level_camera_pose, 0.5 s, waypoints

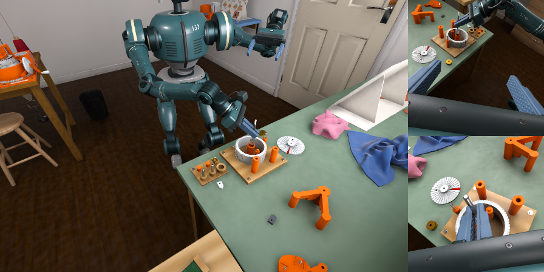R 158 454 533, 74 63 -24, -32 0 -95, 5. L 237 308 871, -43 51 -75, -87 -2 49, 110. Base. Camera 570, -2 65 76, 100 3 0
R539613383574563476468500405005 L559577468457551425413498549110 B500500500

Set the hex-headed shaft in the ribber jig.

R539615384573564475468500405000
